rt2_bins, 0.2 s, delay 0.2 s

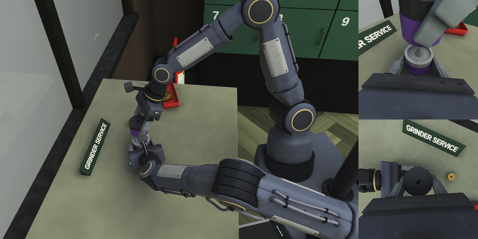R 524 -339 105, 45 8 -89, 17 -99 0, 61. L 523 -333 15, 8 -91 -42, -100 -9 1, 68. Base. Camera 540 377 845, -15 -69 -71, -97 22 -1

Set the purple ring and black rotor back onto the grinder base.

0 128 128 116 128 128 128 136 128 128 128 128 128 128 119 128 128 128
